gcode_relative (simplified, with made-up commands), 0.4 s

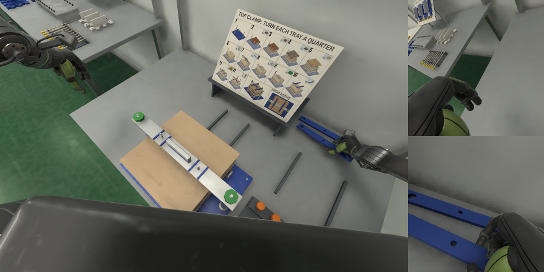R 481 -541 741, 22 26 -94, 75 -66 -1, 14, tips 18 26 107, 18 66 108, 6 44 65, -10 41 58, -21 40 53. L 456 436 1051, 0 0 -100, -94 -34 0, 51, tips 15 -14 124, 24 -80 125, 6 -80 125, -10 -40 66, -21 -39 60. Base. Camera 90 7 1406, 50 5 -86, 10 -99 0

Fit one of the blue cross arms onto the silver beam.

T1 G91 G1 X-45.2 Y14.2 Z21.0 A0.0 B-0.4 C-10.8 S0.5
T1 M100 (thumb) 0.9 5.0 -1.8
T1 M100 (index) 0.4 -5.0 -3.0
T1 M100 (middle) 0.0 1.0 -0.8
T1 M100 (ring) -1.0 1.1 -0.6
T2 G91 G1 X-0.9 Y-0.6 Z0.7 A0.0 B0.0 C0.0 S51.0
